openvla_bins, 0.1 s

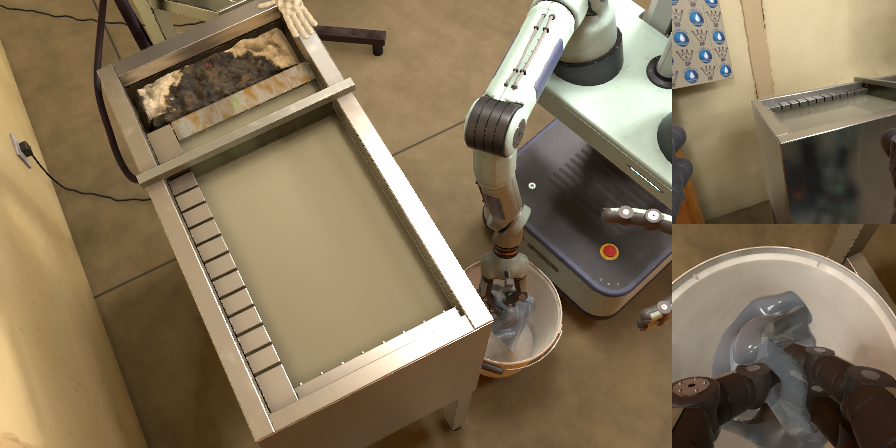R 411 204 1942, 6 79 61, -99 -1 11, 0, tips 0 -9 177, 15 4 179, -15 6 179. L 465 64 1219, -98 20 9, -14 -86 49, 152, tips 0 92 177, 15 -91 178, -15 -91 178. Camera 2170, -10 -43 -90

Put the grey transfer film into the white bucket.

129 135 143 131 129 130 1 128 128 128 128 128 128 128 128 128 128 128 128 128 128 128 255 128 128 128 128 128 128 128 128 128
